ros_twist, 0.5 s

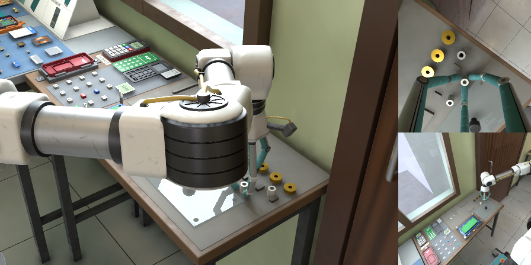R 566 -244 14, 0 0 -100, -98 -17 0, 20, tips 0 -16 199, 14 8 199, -14 8 199. Base. Camera 42 -926 782, 42 69 -59, 86 -51 1

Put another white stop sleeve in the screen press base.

twist: {linear: {x: 0.000, y: 0.000, z: 0.000}, angular: {x: 0.00, y: 0.00, z: 0.00}}
gripper: {position: 0.000}
thumb: {thumb_x: 0.000, thumb_y: 0.008, thumb_z: 0.000}
index: {index_x: -0.008, index_y: -0.006, index_z: -0.002}
middle: {middle_x: 0.008, middle_y: -0.006, middle_z: -0.002}
cmd_vel: {linear: {x: 0.000, y: 0.000}, angular: {z: 0.000}}
